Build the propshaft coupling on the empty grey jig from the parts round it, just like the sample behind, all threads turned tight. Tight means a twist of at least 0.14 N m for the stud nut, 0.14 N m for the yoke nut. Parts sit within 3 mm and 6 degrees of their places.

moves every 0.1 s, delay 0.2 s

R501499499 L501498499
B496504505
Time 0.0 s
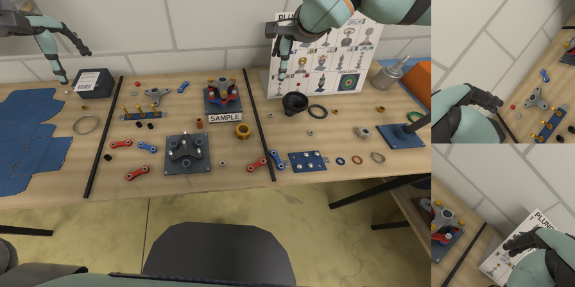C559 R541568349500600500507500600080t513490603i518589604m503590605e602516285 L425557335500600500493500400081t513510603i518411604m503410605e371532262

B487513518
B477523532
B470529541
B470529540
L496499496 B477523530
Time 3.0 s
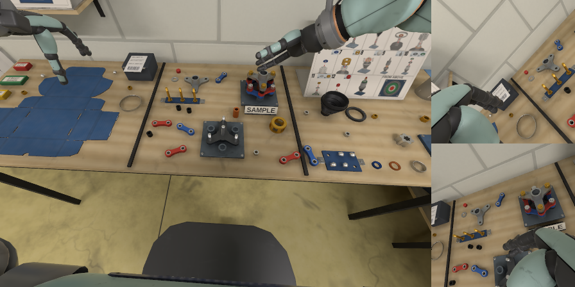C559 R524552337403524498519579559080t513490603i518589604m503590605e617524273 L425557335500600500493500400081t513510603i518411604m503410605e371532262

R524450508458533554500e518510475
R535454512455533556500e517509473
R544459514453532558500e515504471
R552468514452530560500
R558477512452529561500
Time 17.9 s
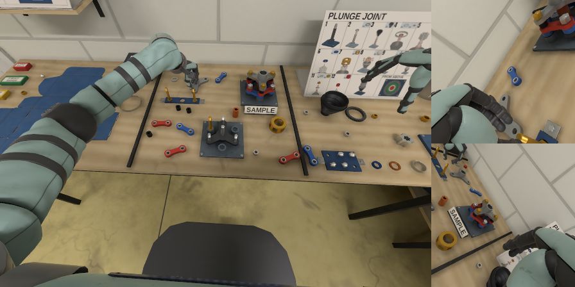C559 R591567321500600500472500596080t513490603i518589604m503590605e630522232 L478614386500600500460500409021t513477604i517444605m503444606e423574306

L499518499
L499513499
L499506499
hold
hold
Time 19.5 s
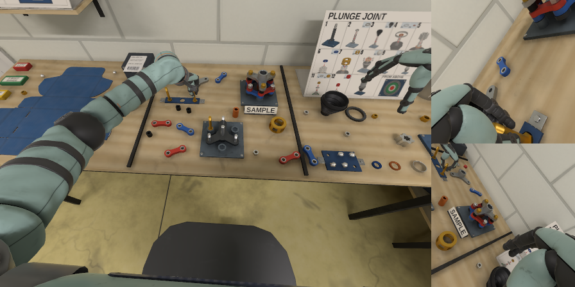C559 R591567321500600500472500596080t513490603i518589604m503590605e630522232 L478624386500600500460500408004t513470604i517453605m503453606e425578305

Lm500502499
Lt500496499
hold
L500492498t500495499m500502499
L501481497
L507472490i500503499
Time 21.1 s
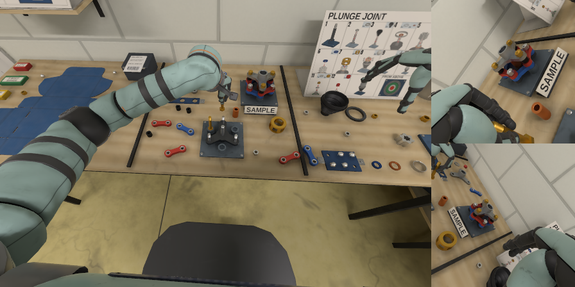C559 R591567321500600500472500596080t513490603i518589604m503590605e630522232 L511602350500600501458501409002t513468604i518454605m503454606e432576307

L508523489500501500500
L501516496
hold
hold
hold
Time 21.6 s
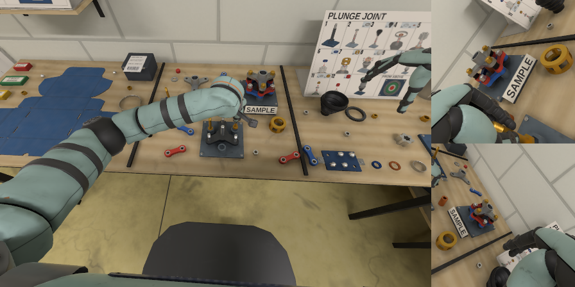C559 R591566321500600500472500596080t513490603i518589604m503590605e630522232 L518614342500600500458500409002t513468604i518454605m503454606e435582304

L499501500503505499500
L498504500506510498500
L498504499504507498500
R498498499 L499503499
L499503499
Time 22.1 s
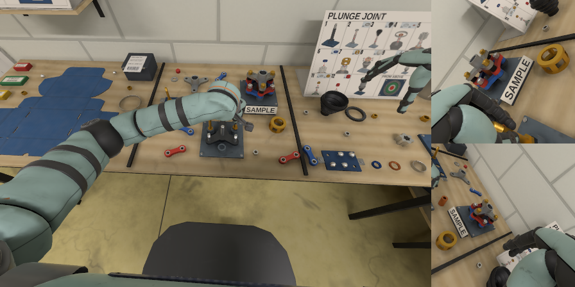C559 R591567321500600500472500596080t513490603i518589604m503590605e630522232 L518615342502600505450505414002t513468604i518454605m503454606e432583303

L499502499
L499502499
L499502499
L499501499
hold
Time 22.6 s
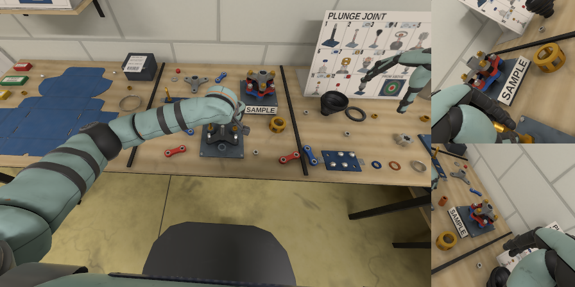C559 R591567321500600500472500596080t513490603i518589604m503590605e630522232 L518617342502600505450506414002t513468604i518454605m503454606e432585303

hold
hold
Lt500498499i500502499m501502499
L499497499t499500500i500501500m500501500
Lt500501500i500499500m500499500
Lt500501500i500498500m500498500
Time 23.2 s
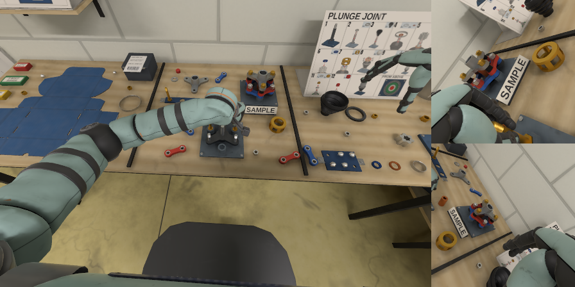C559 R591567321500600500472500596080t513490603i518589604m503590605e630522232 L518618342502600505450506414002t513469604i518454605m503454606e432585303

Lt500502500i500497500m500497500
Lt500503500i500496500m500497500
Lt500507500i500492500m500492499
Lt500506500
hold
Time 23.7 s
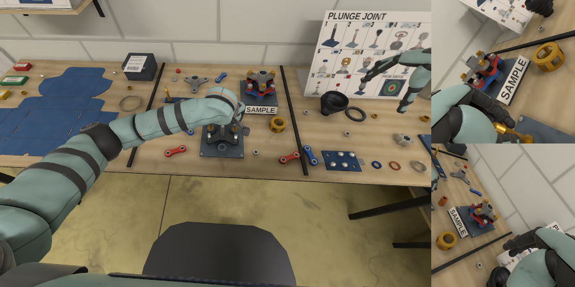C559 R591567321500600500472500596080t513490603i518589604m503590605e630522232 L518617342502600505450506414009t513472604i518450605m503450606e432585303

hold
hold
hold
L496489501e497491504
L490480505e493486506
L476480514500499500500
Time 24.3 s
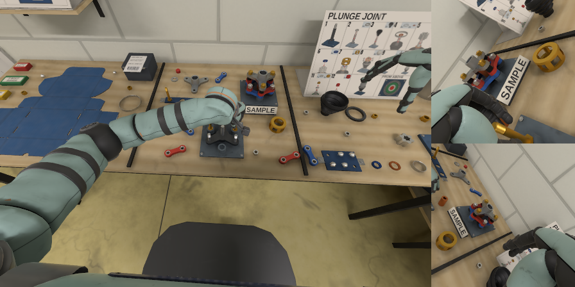C559 R591567321500600500472500596080t513490603i518589604m503590605e630522232 L518617342502600505450506414020t513477604i518444605m503444605e432583304

L461485524499498500500
L452490530498498500500
L448495533499498501500
L448497534499497501500
L448497533499497500500
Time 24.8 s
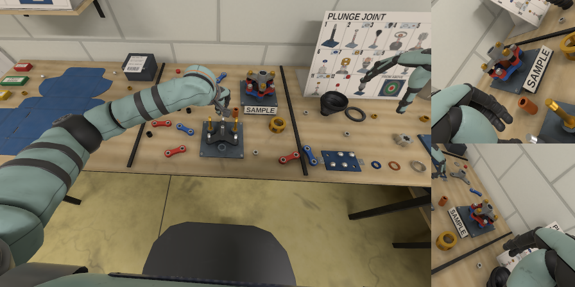C559 R591567321500600500472500596080t513490603i518589604m503590605e630523232 L500610355502600504452504413020t513477604i518444605m503444605e418577303

L447497533499497500500
L447497533499497501500
L448497533499497501500
L449497533
L452499531499498500500
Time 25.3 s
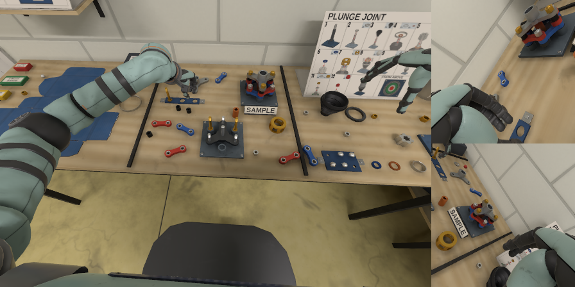C559 R591567321500600500472500596080t513490603i518589604m503590605e630522232 L472609374501600501456501410020t513477604i518444605m503444605e407572301

L458501526499497501500
L473505516
L487508507
L495506502
hold
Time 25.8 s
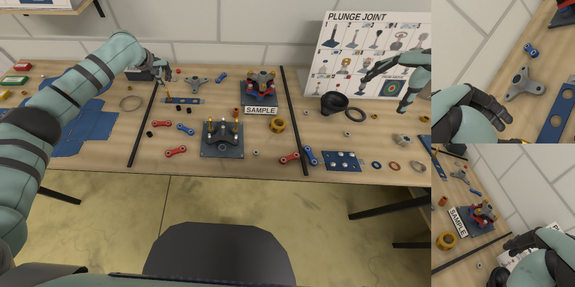C559 R591567321500600500472500596080t513490603i518589604m503590605e630522232 L451611388500600499459499409020t513477604i518444605m503444605e407570302

hold
hold
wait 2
L501499498
hold
hold
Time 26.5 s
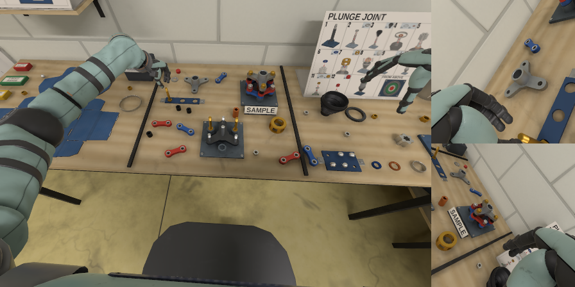C559 R591567321500600500472500596080t513490603i518589604m503590605e630522232 L451612388500600500459500409020t513477604i518444605m503444605e407570302

hold
L499506499
L499514498
L500519498
L500521499
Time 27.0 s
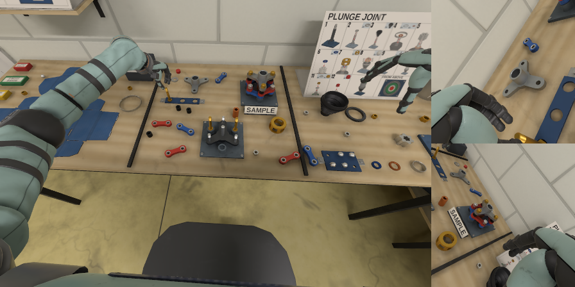C559 R591567321500600500472500596080t513490603i518589604m503590605e630522232 L451615388500600500459500409020t513477604i518444605m503444605e408572301

L499518499
L499513499501500500500
L500506499
hold
hold
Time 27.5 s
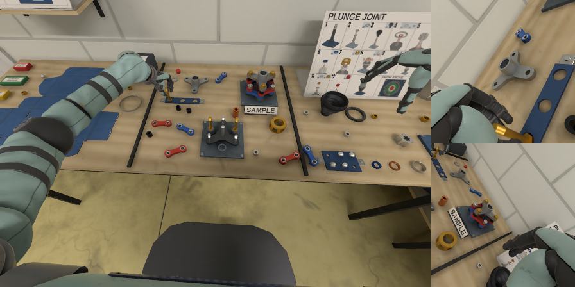C559 R591567321500600500472500596080t513490603i518589604m503590605e630522232 L451624388500600500459500409020t513477604i518444605m503444605e410576300

Lt500498500i500502500m500502500
Lt500495500i500504500m500504500
hold
Li500504500m500504500
L499498498t500497500i500504500m500504500
Lt500497500i500504500m500504500
Lt500497500i500504500m500504500
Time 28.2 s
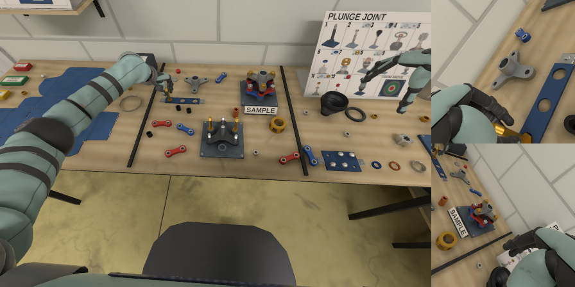C559 R591567321500600500472500596080t513490603i518589604m503590605e630522232 L451624388500600500459500409011t513473604i518449605m503448605e409576300

Lt499500500i499500500m501500500
Lt500496499i500503499m500501500
Lt500495499i500504499m500501500
hold
Li500502499m500502499
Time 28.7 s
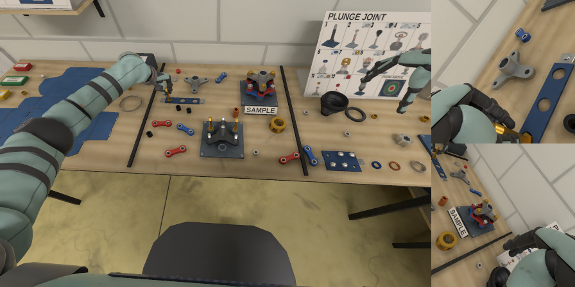C559 R591567321500600500472500596080t513490603i518589604m503590605e630522232 L451624388500600500459500409005t513470604i518453605m503451605e409576300

Lm500503499
Lt500496499i499502500
hold
L500497499t500497499i500502500
L501488498i500501499
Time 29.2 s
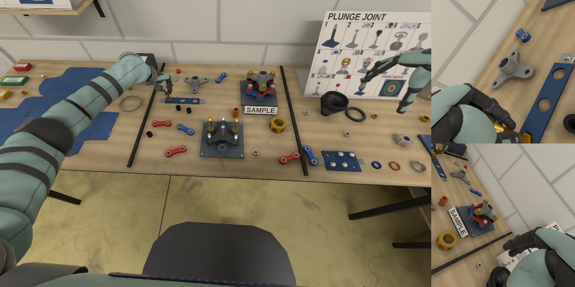C559 R591567321500600500472500596080t513490603i518589604m503590605e630522232 L451624388500600500459500409002t513468604i518454605m503452605e409576300

L504479494500502500500
L513474482500508500500m501502499
L524472469500514499500
L532474461500518500500i500502500
L536477457500520500500t500496499
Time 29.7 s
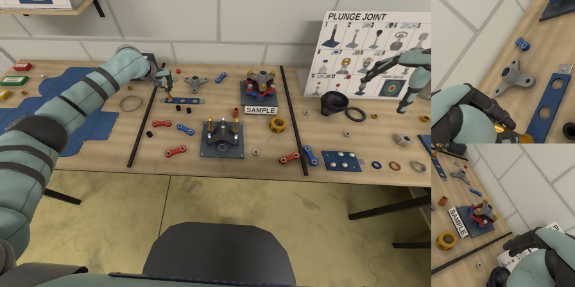C559 R591567321500600500472500596080t513490603i518589604m503590605e630522232 L455616383500600501452501412003t513468604i518454605m503452605e404573299

L537479456499521500500m500503499
L537480455499522500500i500502499
L537480455499522499500
L537480455499521499500
L538479455499521500500
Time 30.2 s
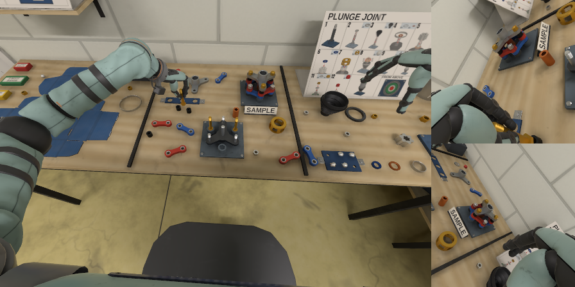C559 R591567321500600500472500596080t513490603i518589604m503590605e630522232 L475604360500600501423501436002t513468604i518455605m503452605e401571298

L538479455499522500500
L537480455499522499500
L537484455499521499500
L534501459499519500500
L529521466500517500500
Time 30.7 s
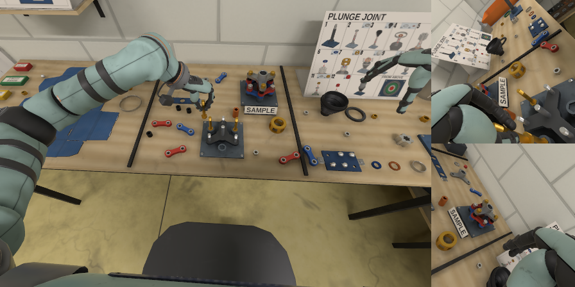C559 R591567321500600500472500596080t513490603i518589604m503590605e630522232 L495594336500600501404501471002t513468604i518455605m503452605e408568303

L517535479500510499500
L505540491499504499500
L500534497t500497499i499501500
L499521499
L499509499
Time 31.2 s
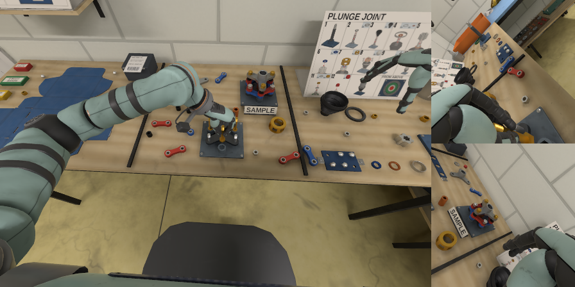C559 R591567321500600500472500596080t513490603i518589604m503590605e630523232 L505609324500600500400500491002t513468604i518454605m503452605e413579301

Lm500502499
L499499499
hold
hold
hold
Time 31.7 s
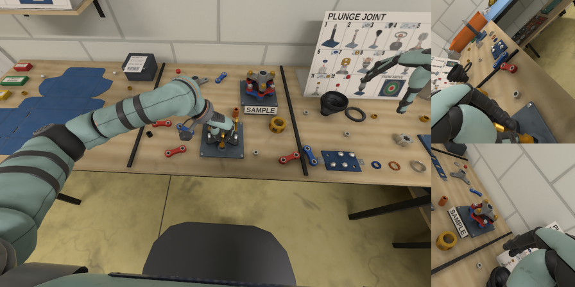C559 R591567321500600500472500596080t513490603i518589604m503590605e630522232 L505614324501600500400501491003t513468604i517454605m503452605e413581300

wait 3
L499498500
hold
Lt499496499
hold
L499499498501501500500
L499502498501505500500m500503498
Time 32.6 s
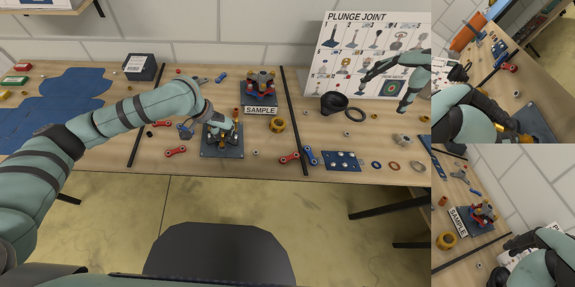C559 R591567321500600500472500596080t513490603i518589604m503590605e630522232 L505614324501600500400501491003t513468604i517454605m503452605e413581300

L499505498501509499500
L499505498500507499500
L499503499t500498499m501502499
L499502499
L499502499
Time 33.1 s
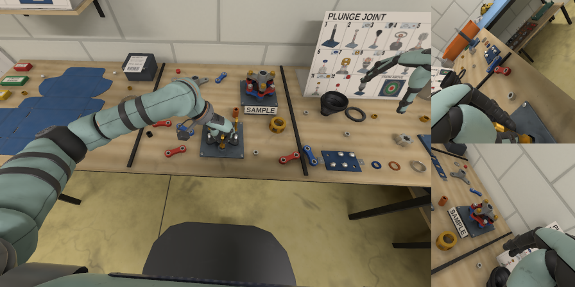C559 R591567321500600500472500596080t513490603i518589604m503590605e630522232 L505616323501600500400501500003t512468604i517454605m503452605e414582299

L499503499
L500503499
hold
hold
hold
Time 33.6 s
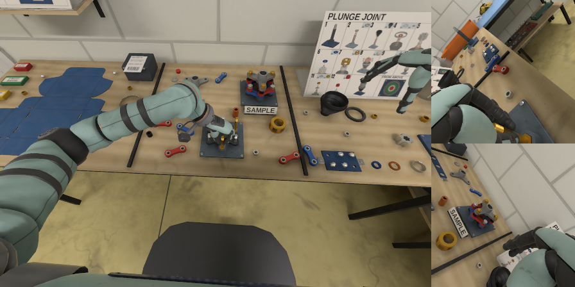C559 R591567321500600500472500596080t513490603i518589604m503590605e630522232 L505618323501600500400501500003t513469604i517454605m504452605e414583299

Lt500498500i501500500m500501500
L499498499t500499500i500501500m500501500
Lt500501500i500499500m500499500
L499498499t500502500i499498500m500498500
Lt500503500i500497500m500497500
Lt500503500i500496500m500497500
Lt500506500i500492500m500494500
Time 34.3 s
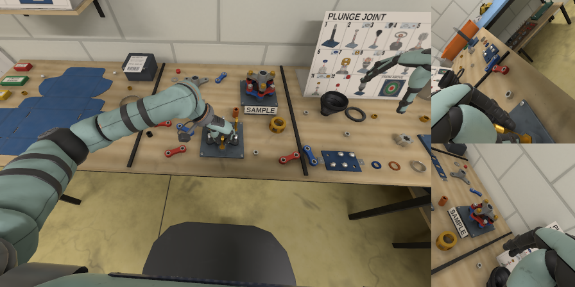C559 R591567321500600500472500596080t513490603i518589604m503590605e630523232 L505618323501600500400501500007t512471604i517453605m504450605e414583299

hold
Li500494500
hold
hold
hold
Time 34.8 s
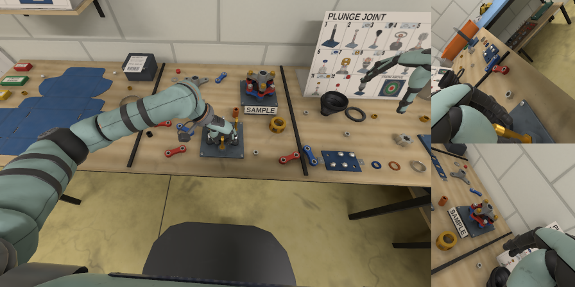C559 R591567321500600500472500596080t513490603i518589604m503590605e630522232 L505618323501600500400501500020t512477604i517444605m504444605e414583299

L499489499t500501500m500499500
L498477499t500504500i500497500m500497500
L495466501500497500500m500497500e496483508
L489460505500492500500e492478507
L477468515500482500500e482480500
L466482523500473500500
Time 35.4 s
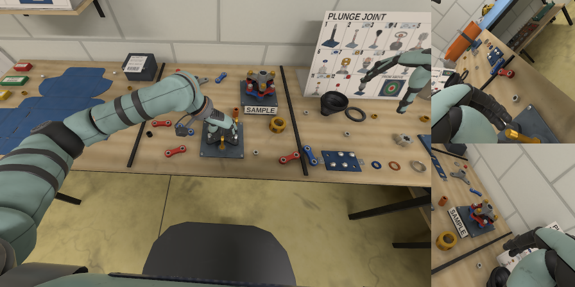C559 R591567321500600500472500596080t513490603i518589604m503590605e630522232 L504607324501600501400501496026t512480604i517442605m504442605e411575302

L460497526500469500500
L458505527500468500500
L458509527500467500500
L460512526500468500500
L464522523500471501500
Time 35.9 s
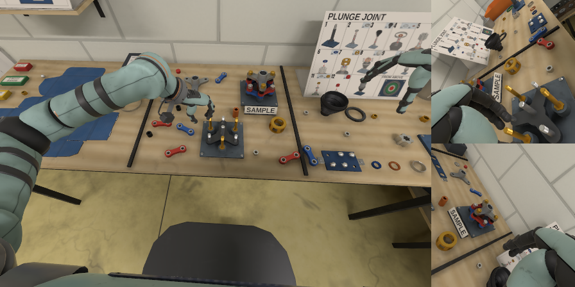C559 R591567321500600500472500596080t513490603i518589604m503590605e630523232 L485603338501600501416501446027t512481604i517441605m504441605e397571295

L470533520500475501500
L480540513500484501500
L491540505500493501500
L497531500
L499520499501500500500
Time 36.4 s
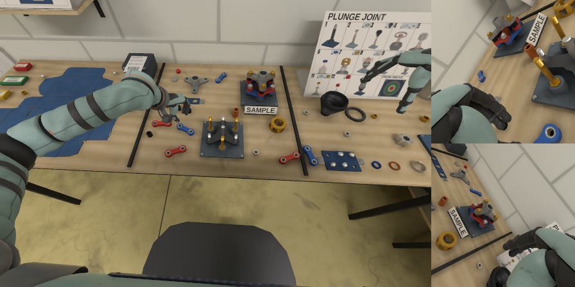C559 R591567321500600500472500596080t513490603i518589604m503590605e630523232 L470619349500600500446500416027t512481604i517441605m504441605e394579289

L500509499
L500502499
hold
hold
L501505498500499500500
